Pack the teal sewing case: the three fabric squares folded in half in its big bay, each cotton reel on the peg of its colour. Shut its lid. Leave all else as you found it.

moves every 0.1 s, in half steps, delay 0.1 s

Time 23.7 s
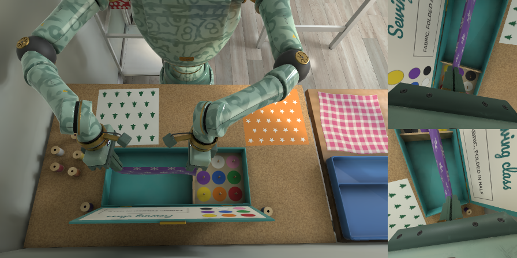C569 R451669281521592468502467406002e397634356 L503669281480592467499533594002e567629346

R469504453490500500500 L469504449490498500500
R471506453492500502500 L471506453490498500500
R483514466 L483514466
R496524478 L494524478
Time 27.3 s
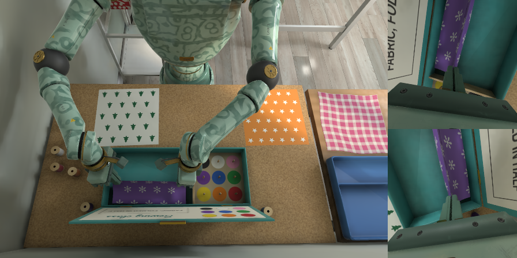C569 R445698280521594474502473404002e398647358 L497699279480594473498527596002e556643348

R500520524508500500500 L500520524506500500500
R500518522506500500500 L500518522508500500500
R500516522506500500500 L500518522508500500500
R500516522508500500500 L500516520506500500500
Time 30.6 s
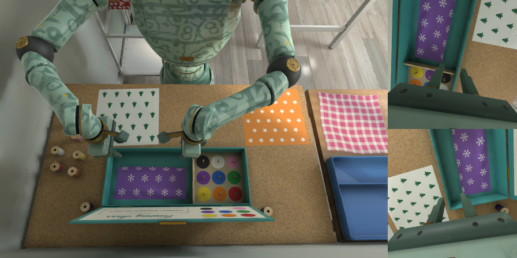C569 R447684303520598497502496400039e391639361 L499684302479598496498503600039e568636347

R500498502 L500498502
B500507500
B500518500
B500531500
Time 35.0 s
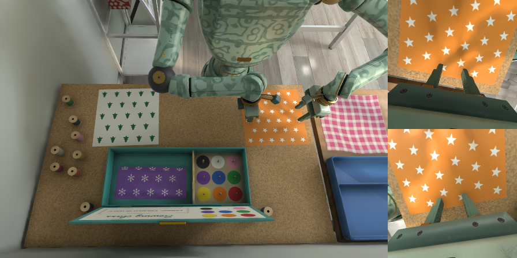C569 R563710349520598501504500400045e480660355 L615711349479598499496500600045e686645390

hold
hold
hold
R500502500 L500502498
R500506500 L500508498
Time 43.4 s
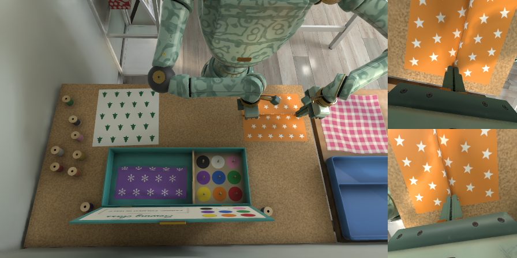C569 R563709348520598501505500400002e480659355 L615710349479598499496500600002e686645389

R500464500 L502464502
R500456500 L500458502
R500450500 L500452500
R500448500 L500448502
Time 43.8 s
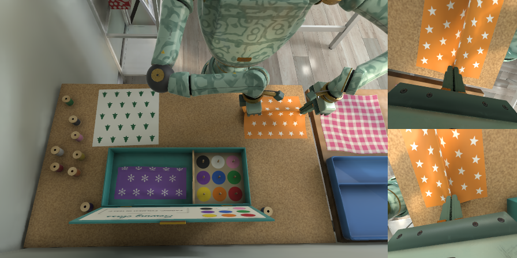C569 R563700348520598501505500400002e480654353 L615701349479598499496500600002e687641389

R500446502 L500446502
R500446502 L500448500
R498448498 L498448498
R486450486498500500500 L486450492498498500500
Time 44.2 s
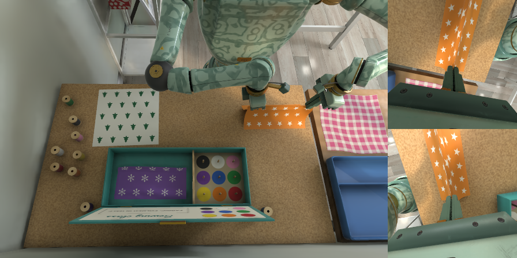C569 R563688348520598501505500400002e480647350 L615689349479598499496500600002e687637388

R472452476496498500500e476474498 L472454482496496500500
R467454469496496500500 L466456477496496498500
R467456467496496500500 L466454475494496498500
R467454467496496500500 L466454475494496500500
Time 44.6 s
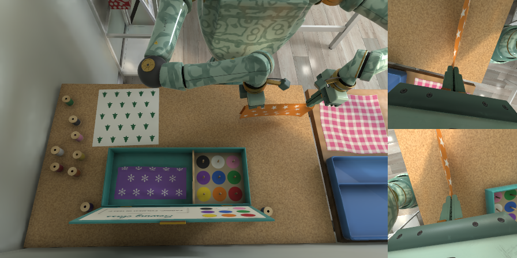C569 R557678342521598498507497400002e475641350 L608679344480598495493503600002e683635380

R466456469496496500500 L466456475496496500500
R467468463494496500500 L466468471496496500500
R465482457494496500500 L467482465494496500500
R467488457494496500500 L467490463492496500500
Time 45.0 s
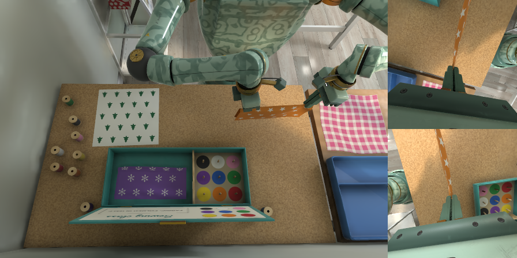C569 R550671334522598495510493401002e468635351 L601672338480598491490507599002e676632372

R467488457494498500500 L467490463494496500500
R467490457494498500500 L467488463494498500500
R465488457494496500500 L467486463494498500500
R465488455494496500500 L467488463492496500500
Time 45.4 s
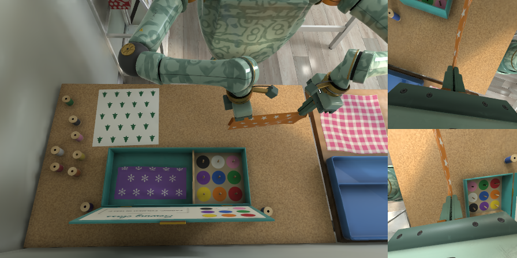C569 R542669324522597492513489401002e463632353 L593669329481597487488511599002e669631365

R469490459494498500500 L469488467492496500500
R480494478 L480492480
R494496494
hold
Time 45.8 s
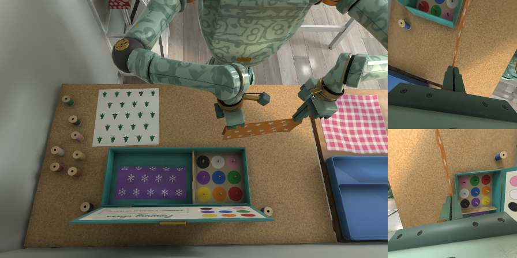C569 R538667319523597490514486402002e461631354 L589668324481597483486514598002e665630361

hold
hold
hold
hold
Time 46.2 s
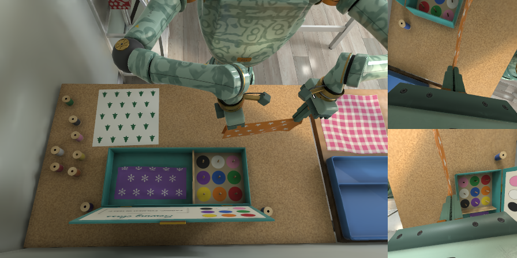C569 R538667319522597490514486402002e461631354 L589668325481597483486514598002e665630361

hold
hold
hold
hold
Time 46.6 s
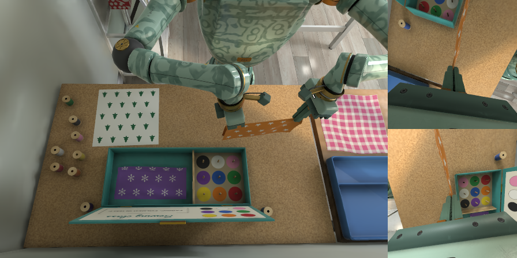C569 R538667319522597490514486402002e461631354 L589668325481597483486514598002e665630361

hold
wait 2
B500498498
B503490490
B507476476
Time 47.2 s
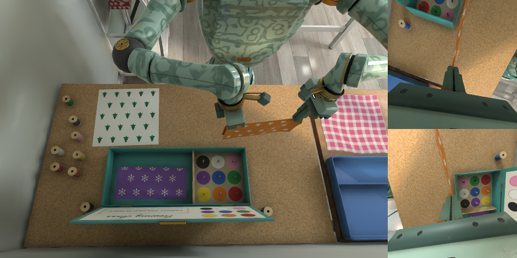C569 R537667319522597489513486402002e458631354 L588668324481597483486514598002e662630360

B510462462
R488502498 B512453453
B513449449
B512452452
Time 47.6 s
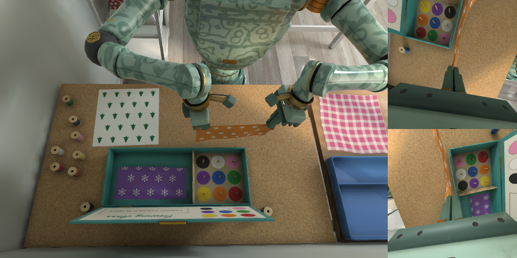C569 R504667317521597487501486401002e428631364 L556668317479597486498514599002e631630342

B510461461
B506475475
hold
hold
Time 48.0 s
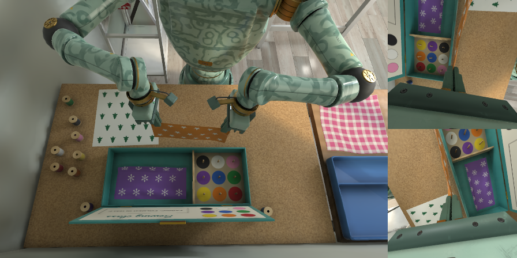C569 R477668320520597485491486401002e410631372 L528668314478597488508514599002e610630333

hold
hold
L496500501500500498500
hold
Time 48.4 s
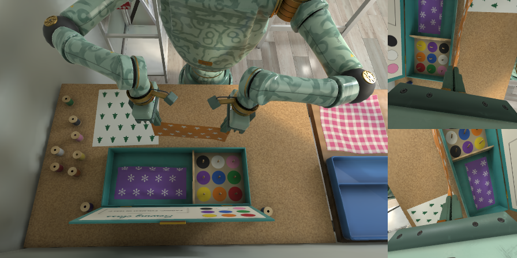C569 R478667320520597485491486401002e411631371 L529668314478597488508514599002e611630333

hold
hold
hold
hold
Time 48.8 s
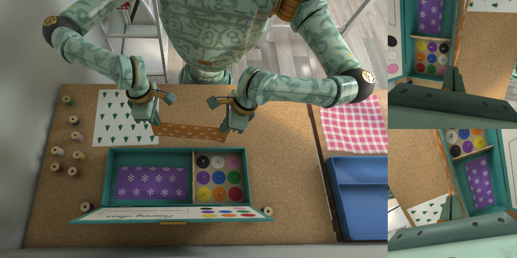C569 R478667320520597485491486401002e411631371 L529668314478597488508514599002e611630333

hold
R497498496 L497498496
R482498475496498501500 L483498479496498501500
R468498454492496502500 L469496458492498500500
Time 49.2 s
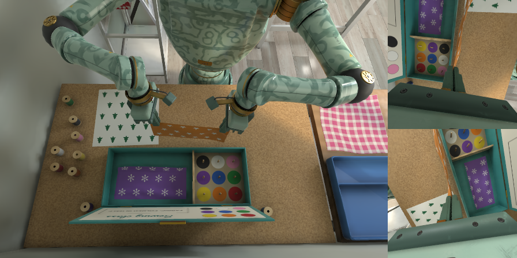C569 R477667318519597484492485401002e411630371 L528668313478597487507515599002e609630333

R459498443490496500500 L460496447490496500500
R457496442490498500500 L460496447490496500500
R457494442490498502500 L461496449490496502500
R459496441490496502500 L460494447488496502500
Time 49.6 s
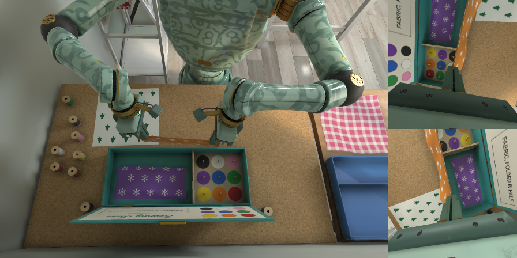C569 R468667305520596478494479402002e411629371 L519667301479596480505521598002e600629330

R459496441490496502500 L460494445488498501500
R461496443490496500500 L462496447490498500500
R465498450490498500500 L466498454490496502500
R468502456490498502500 L471502461490496502500
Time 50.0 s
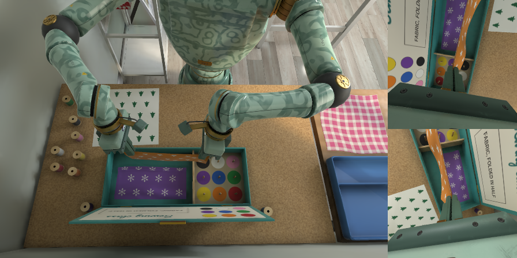C569 R460666293520594472497472404002e413629370 L511667290479594473503528596002e591628328

R471502459492498502500 L472502463490496500500
R473504459492498500500 L472504463492498500500
R473504459492498500500 L472504463492498500500
R471504459492498502500 L472504463492496500500
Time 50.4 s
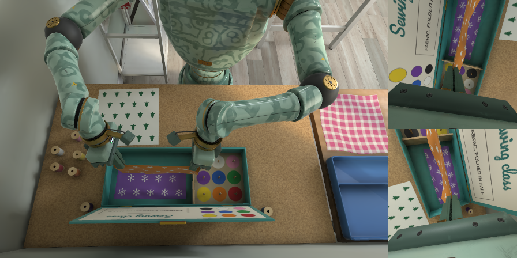C569 R453668283521592468499467406002e415629368 L505668282479592468501533594002e583628327

R471502461490496502500 L474502463492496502500
R471502459490496502500 L472502463490498502500
R473502459492498500500 L472502463490498500500
R473504461492498500500 L474506465492496500500
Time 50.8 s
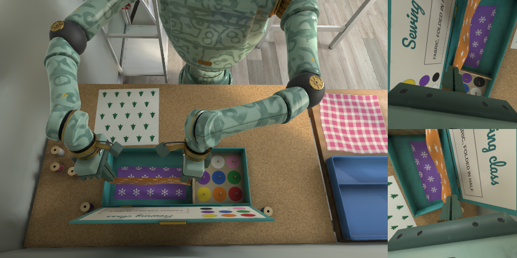C569 R447668274522590463501461408002e419629365 L499669274480590462499539592002e574628327

R484514471 L484514471494498501500
R495522478496500501500 L495522478494500501500
R502526481496502501500 L502526481
R500526482496502501500 L501528484496500501500
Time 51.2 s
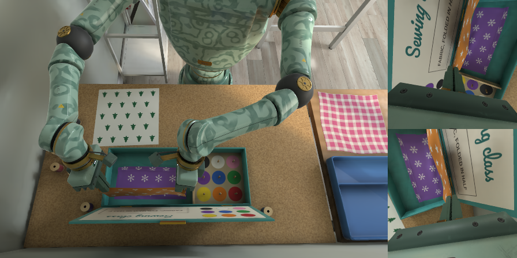C569 R445673268522589460502459409002e424631362 L497673268480589459498542591002e570630328

R498528482496500501500 L500528482
R499526484496500501500 L501526484496500499500
R500516492 L502514489
L502504498
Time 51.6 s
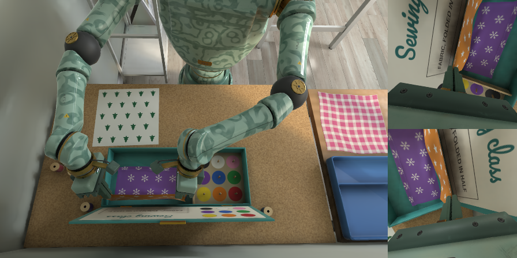C569 R445678265522588458502457410002e427633361 L497679265480588457499544590002e568633329

hold
hold
R500498500
hold
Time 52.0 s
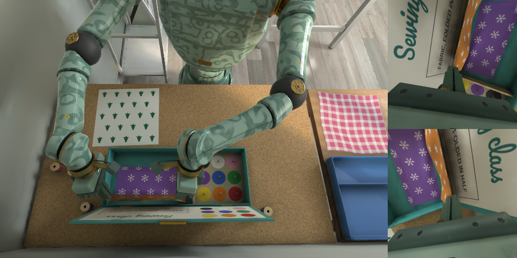C569 R445678265522588458502456410002e427633361 L497679265480588456499544590002e568633329

hold
hold
hold
hold
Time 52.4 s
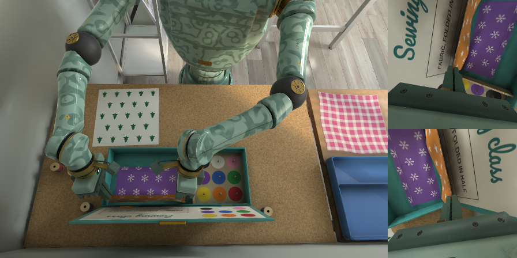C569 R445678265522588458502456410002e428633360 L497679265480588456499544590002e568633329

R500508502 L500508502
R501520504 L501520504502500502500
R501526504502500500500 L501526504
R501524504 L501522504502498500500
R501520512502500502500 L501520512502498500500
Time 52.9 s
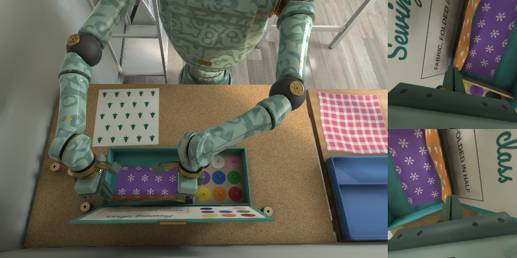C569 R445683265522588459502457410002e428636361 L497683265480588458498543590002e568636329

R498516519 L500518520502500500500
R499516523502500500500 L501516522
R499516525 L501514522502500500500
R501516524502500500500e481520516 L501516522
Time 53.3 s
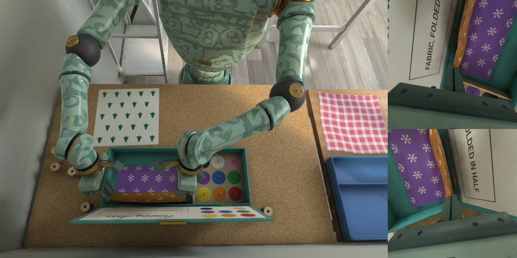C569 R445687269521589460502459409002e423639364 L497687269480589458498542591002e570638329

R501516522e483520516 L501516524502500500500
R501518522502500500500 L501518524
R501520522504500499500 L501520522504500501500
R498520521 L500520520e506502499
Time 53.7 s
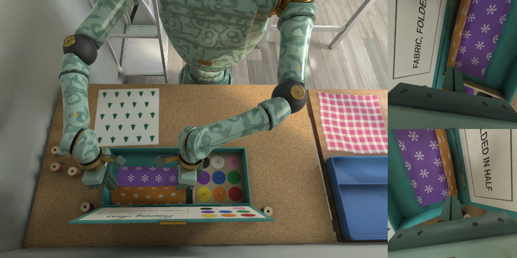C569 R445691274522590461502460408002e420642367 L497691274480589460498541591002e572641329

R498518521504500501500 L500520520504500499500e506498499
R501518522 L501518522504500499500e504502499
R500520520504500499500 L501518522504500501500
R500520520504498499500 L499518523504500501500
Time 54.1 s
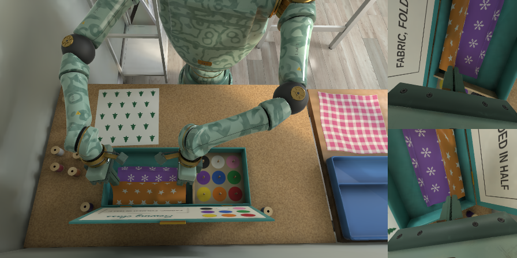C569 R445695278521591464502462407002e417645369 L497696278480591462498538593002e573641329

R501518522 L500520520504500499500
R499518523502500502500 L500520520504500499500
R500518520504500501500 L500518520
R502518520504500499500 L500516520502500500500
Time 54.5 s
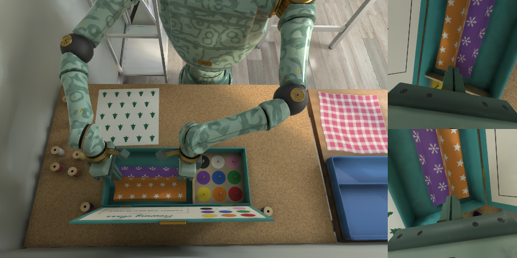C569 R445700282521592466502464407002e415646372 L496700282480592465498535594002e574644330

R501518522504500499500 L501516522504500499500
R499516523504500499500 L501516522504500501500
R500516520504500499500 L500516520504500501500
R500516520504500501500 L500516520
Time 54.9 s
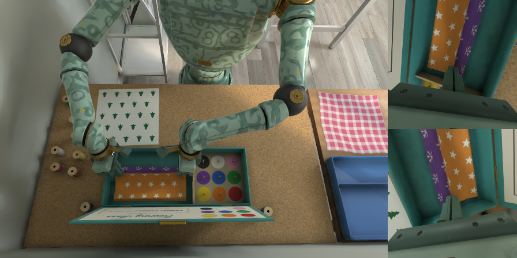C569 R445704287522592468502467406002e413648374 L497704287480592467498533594002e575646330

R500516520 L500516520504500499500
R499510513502500500500 L501510512
hold
hold
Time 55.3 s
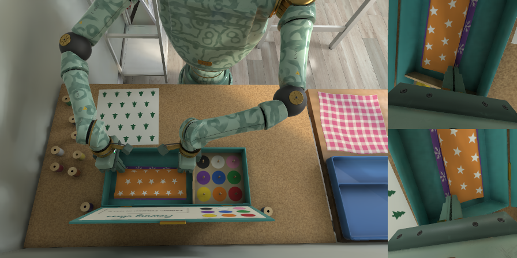C569 R445707290522593470502469405002e412649376 L496707290480593469498531595002e575647331

L500498502
R501498504500500500511 L500498502500500500511
R500498508 L501498506
R501498512500500500505 L501498512500500500503
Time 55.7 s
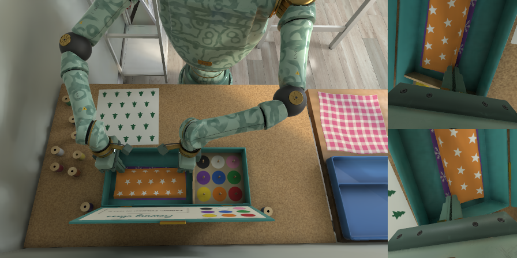C569 R445706290522593471502469405013e411649376 L496707290480593469498531595013e575647331

R501498514 L499498516
R499500515502500500503 L499500516500500500503
R499500515 L501500514502500500500
R501498514502500502500 L501498514
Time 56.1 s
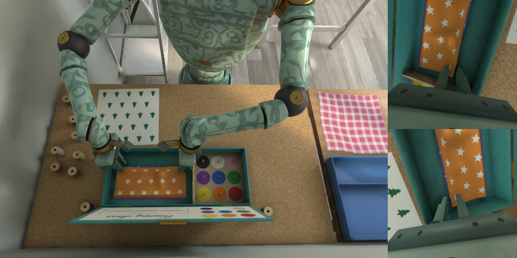C569 R445706293522593471502470405019e410649378 L496707293480593470498531595019e576647331

R501494512504500501500 L501494512504500501500
R500490510506500501500 L500490508506500501503
R500488508506500501500 L501488506508500500500
R500486508508500500504 L500486508508500500500
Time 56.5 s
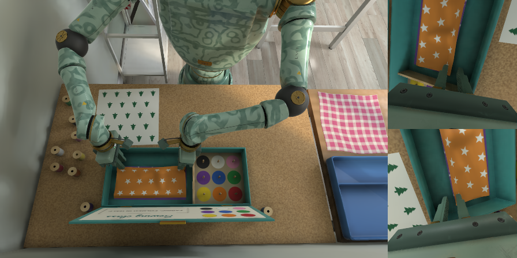C569 R445705295521594474502473404019e409648378 L496706295480594473498527596022e576646330

R500478508510500500500 L502478508510500500500
R502470508512500499500 L502470508512502499500
R499464506514500499500 L502464508512500499500
R498462509515500501506 L500462510514500499507
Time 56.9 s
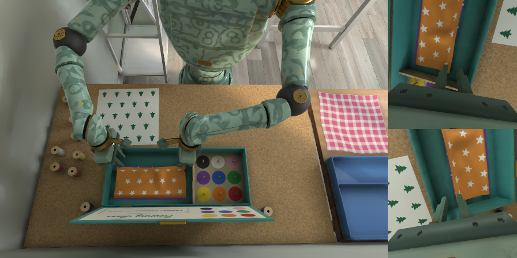C569 R445700297521596482502481402023e410643375 L496701297480596481498519598022e576643329

R496456519513500501500 L494456520514500499500
R492450528512500499506 L490450529513500501512
R489446533512500499500 L489446537510498500500
R489448533510498500500 L491450535510498500500
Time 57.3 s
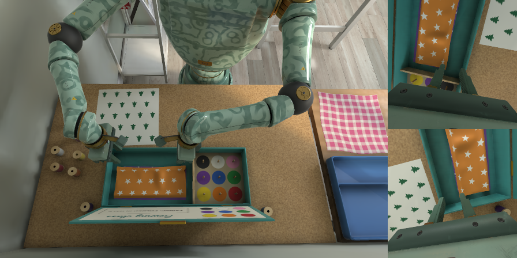C569 R443690301521597491502490400035e408636375 L495691301479597490498509600035e575637328

R494468520508498500500 L492468522
R498490509
hold
hold
